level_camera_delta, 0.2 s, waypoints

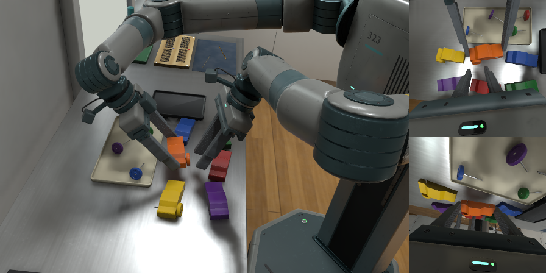R -27 622 723, 59 80 7, -13 0 99, 99. L 44 619 700, -41 91 -4, -12 -1 99, 39. Camera 1491, 5 62 78, 100 -8 0

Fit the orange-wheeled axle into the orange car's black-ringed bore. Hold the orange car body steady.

R507506503500500500488 L511485501
